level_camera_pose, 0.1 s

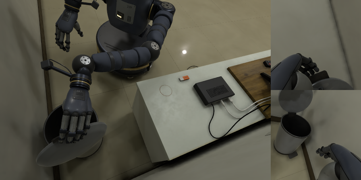R -231 516 541, 0 100 0, -42 0 -91, 96, tips 15 -12 123, 21 106 124, 4 106 125, -13 107 122, -28 104 102. L -148 443 92, -23 64 -74, -32 66 67, 39, tips 15 -21 124, 21 -74 125, 4 -75 125, -13 -75 122, -28 -77 109. Camera 1050, 11 86 49, 99 -13 0
R442629385500600500458500409096t500500500i500500500m500500500r500500500l500500500 L463611273477564426468566567039t500500500i500500500m500500500r500500500l500500500

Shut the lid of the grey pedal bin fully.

L460613277477559423470571563034t500498500i500502500m500501500r500501500l500501500
